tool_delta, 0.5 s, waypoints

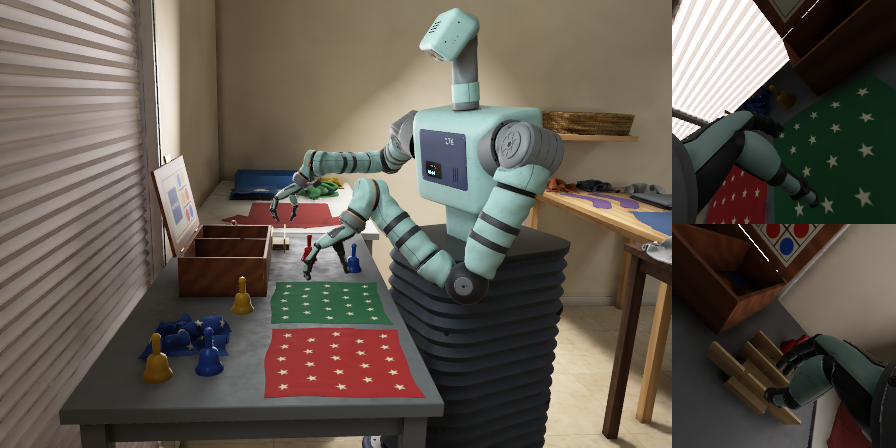R -151 383 1637, 0 100 0, -100 0 -9, 29, tips 12 19 104, 18 60 105, 3 60 105. L -8 397 1163, 0 100 0, 91 0 41, 81, tips 13 10 103, 18 -89 104, 3 -89 105. Base. Camera 478, 1 24 97, 100 -3 0

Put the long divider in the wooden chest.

R500500554500500500494t500502500i500497500m500497500 L500500501 B500500500
